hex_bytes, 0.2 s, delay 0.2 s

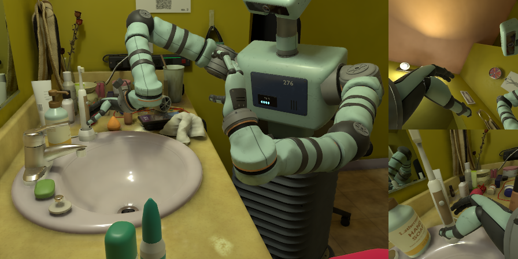R -311 353 1003, -75 53 -39, -45 1 89, 47, tips 14 11 105, 19 70 106, 3 71 105. L 45 166 728, -47 -7 88, -12 99 1, 75, tips 12 5 105, 18 -83 105, 3 -83 105. Camera 428, 0 36 93, 100 0 0

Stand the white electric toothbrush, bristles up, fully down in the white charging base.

8217FC6798008008002AA8008008007FD7F680E8007F0804800800800800800800105800800800800800800800800800
